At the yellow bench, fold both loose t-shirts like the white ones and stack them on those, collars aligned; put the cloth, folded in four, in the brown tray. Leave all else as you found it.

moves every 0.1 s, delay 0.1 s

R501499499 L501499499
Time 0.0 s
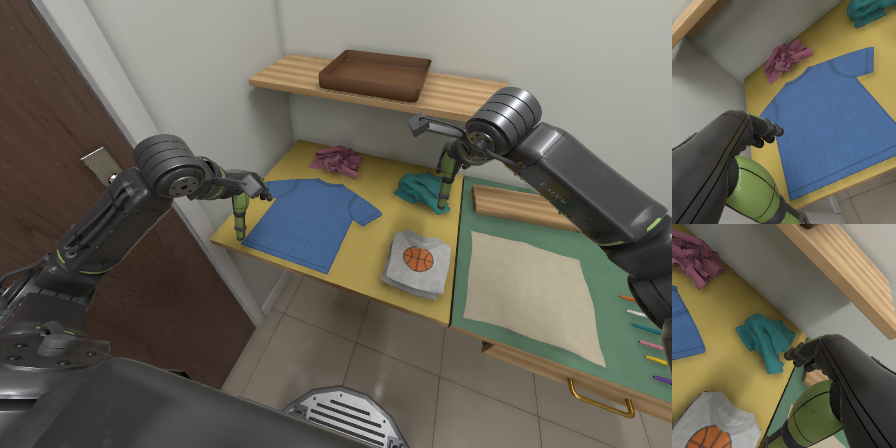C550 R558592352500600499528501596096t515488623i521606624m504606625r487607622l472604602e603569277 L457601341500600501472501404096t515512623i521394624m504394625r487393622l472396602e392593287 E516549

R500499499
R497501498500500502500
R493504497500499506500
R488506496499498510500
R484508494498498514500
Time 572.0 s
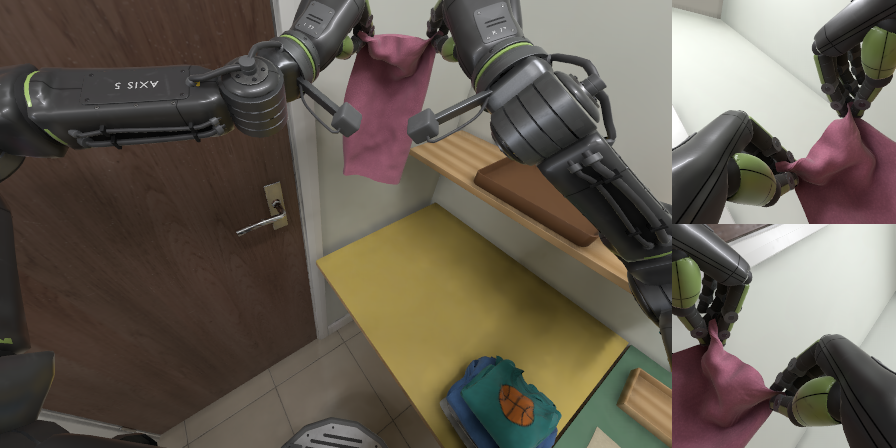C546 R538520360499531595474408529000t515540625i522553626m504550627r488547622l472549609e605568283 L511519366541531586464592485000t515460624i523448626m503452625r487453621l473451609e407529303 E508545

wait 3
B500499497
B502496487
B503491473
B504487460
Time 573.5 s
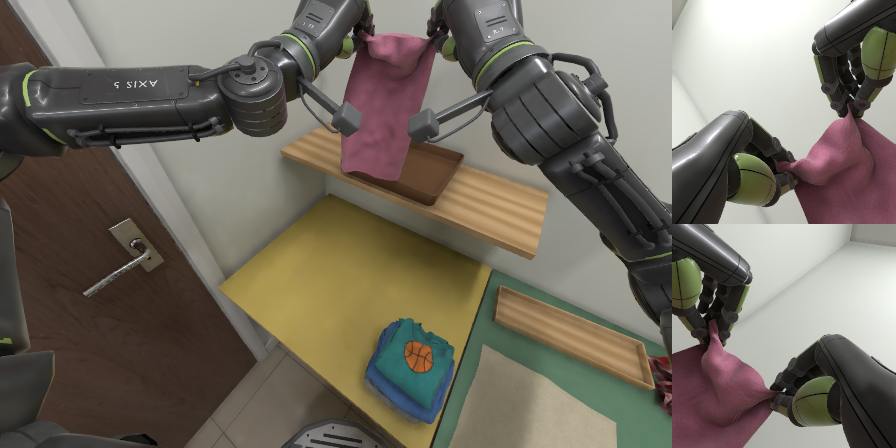C546 R538519360499531595474408529000t515541625i522553626m504550627r488547622l472549609e602568286 L511519366541531586464592485000t515460624i523448626m503452625r487453621l473451609e404528300 E508545

B505485452
B504488464
B502493478
B501497491
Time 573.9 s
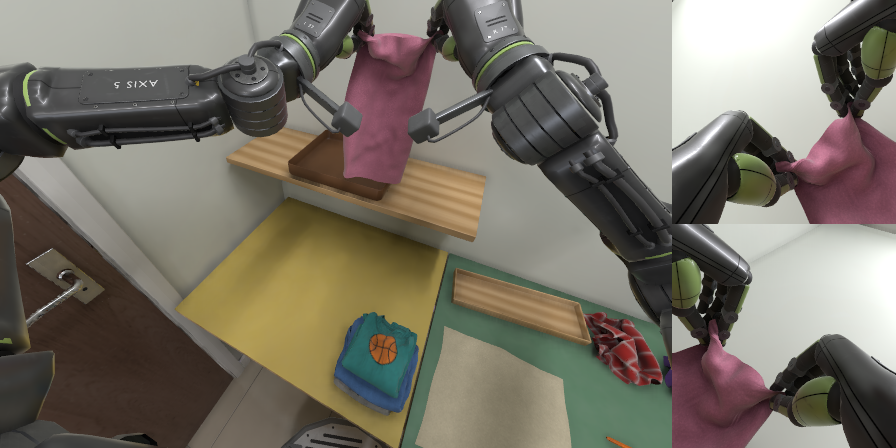C546 R538519360499531595474408529000t515541625i522553626m504550627r488547622l472549609e603568284 L511519366541531586464592485000t515460624i523448626m503452625r487453621l473451609e405528302 E508545

hold
hold
hold
hold
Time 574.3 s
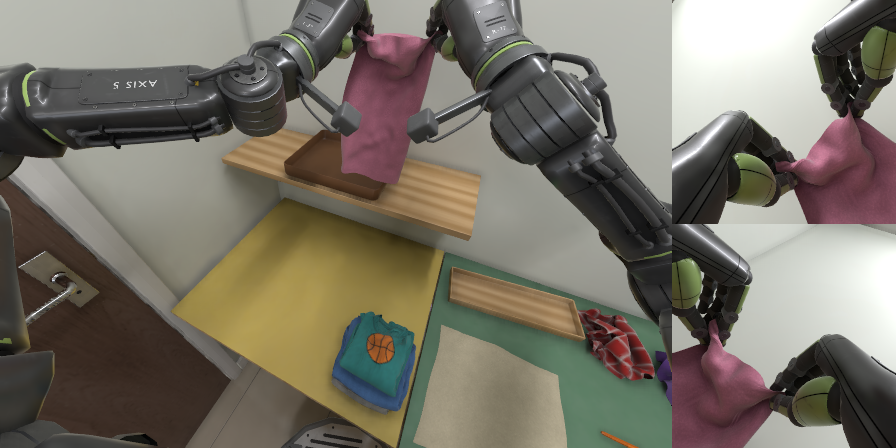C546 R538519360499530595474408529000t515541625i522553626m504550627r488547622l472549609e605568284 L511519366541530586464592485000t515460624i523448626m503452625r487453621l473451609e408528303 E508545

hold
hold
hold
hold
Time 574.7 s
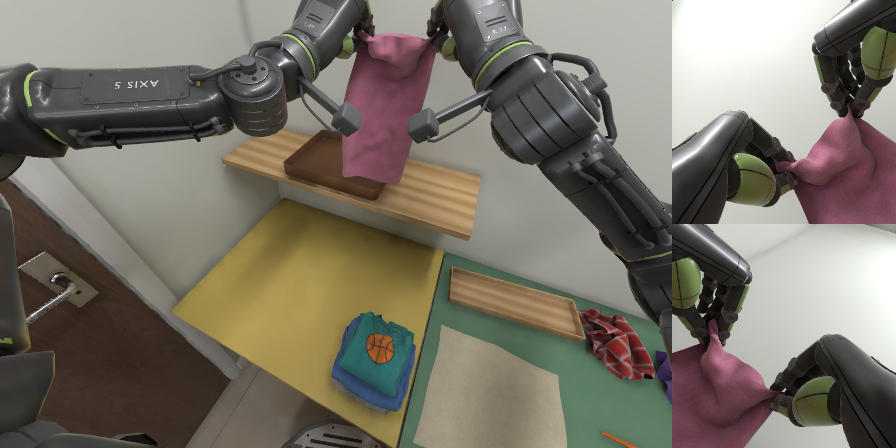C546 R538519361499531595474408529000t515541625i522553626m504550627r488547622l472549609e605568283 L511519366541531586464592485000t515460624i523448626m503452625r487453621l473451609e407528303 E508545

hold
hold
E499493
E496471
